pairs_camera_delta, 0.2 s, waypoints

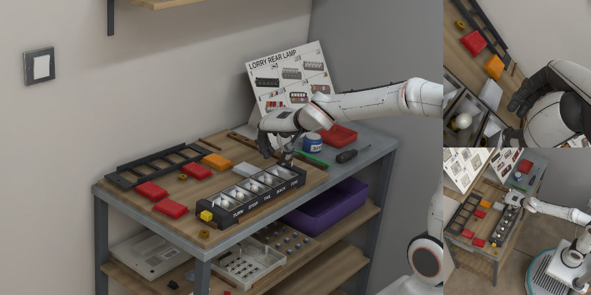R 156 24 1923, 4 67 74, -72 -50 49, 29, tips 21 40 177, 33 90 178, 9 91 178, -14 57 89, -31 57 80. Camera 969, 7 -89 -45

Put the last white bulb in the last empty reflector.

position x=+16 y=-21 z=+42 rotation rx=-1.1 ry=+0.1 rz=-0.4 grip=-1 thumb thumb_x=+0 thumb_y=+1 thumb_z=+0 index index_x=+0 index_y=+0 index_z=+0 middle middle_x=+0 middle_y=-1 middle_z=+0 ring ring_x=+0 ring_y=+0 ring_z=+3 little little_x=+1 little_y=+0 little_z=+2
